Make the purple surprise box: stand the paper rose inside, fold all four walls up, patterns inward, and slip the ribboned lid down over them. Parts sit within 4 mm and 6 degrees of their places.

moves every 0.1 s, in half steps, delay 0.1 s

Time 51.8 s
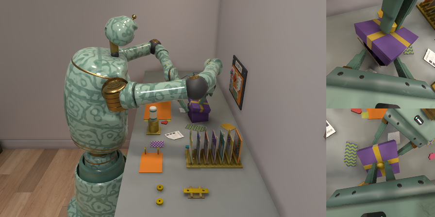C529 R547655551481596521490477597021e528600474 L538670560552574457437500423080e484605647

R498498497502498499500 L505498496499502498500
R494500499502498496500
R493502500502500493500
R493504500502502489500
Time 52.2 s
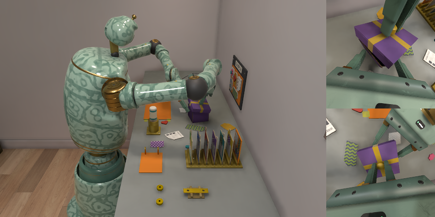C529 R547656551484596521489477597021e528600472 L538670559552574457436500423080e484605647

R492504499502502489500
R494502502501502492500 L500500500500502500500
R498500504502504496500 L499500498502504499500
R501498504500506500500 L499498498502506499500
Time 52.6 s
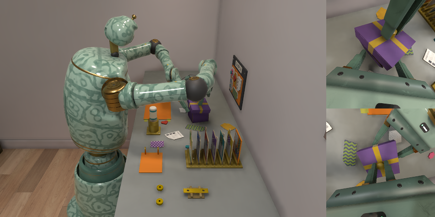C529 R546657551492597522489477597021e527600471 L538670559551574456434500425080e484605647

R501498504498508501500 L499498498500508500500
R499500506496504501500
R499502506492500499500
R498502504488500497500
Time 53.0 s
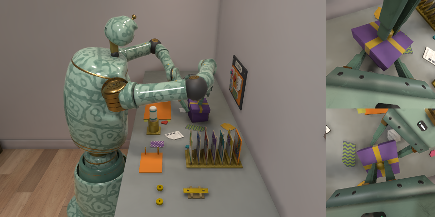C529 R546657552492598519492481598021e528599474 L538670559550574454432500427080e484605647

R498504504488500497500
R498504501489498496500 L499500498500498500500
R497504500494496495500 L499500498
R498504497495496494500 L497498500500496500500
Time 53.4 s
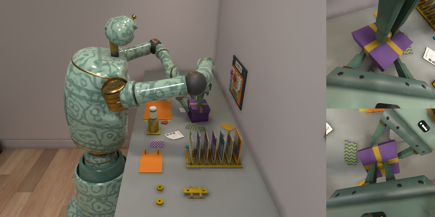C529 R546658552495599511490489599021e528597478 L538670559550574455433500426080e484605647

R499502496496498495500 L498498501
R499500498498498497500 L495500504
L490500507
R499500498499500498500 L481498512
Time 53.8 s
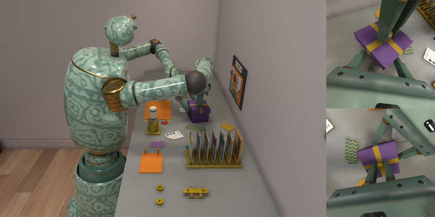C529 R546659552497600509488491599021e528596479 L537670560551574455434500425080e483605648

R499498498 L475498517
L475500519
L477500515
L486500508
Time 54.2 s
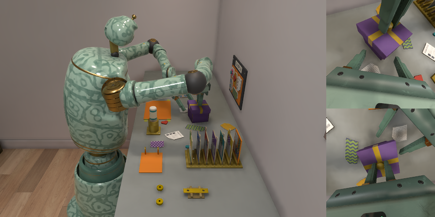C529 R546659552498600508489492599021e527596479 L532670564551574455434500425080e480606652

L494500502
hold
L498498501
hold
hold
